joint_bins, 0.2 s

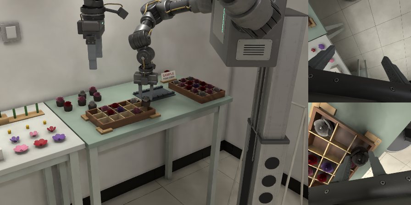R joints 74 36 -107 111 -70 -22 83, 410 -240 102, 0 0 -100, -99 17 0, 41. L joints 129 30 -129 93 -72 32 146, 555 305 453, 0 0 -100, 0 100 0, 110. Torso joints 935. Base. Camera 400 1273 738, -2 -91 -40, -100 2 1

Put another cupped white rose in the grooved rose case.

118 125 127 114 137 123 116 88 128 128 128 128 128 128 128 255 128 128 128 128
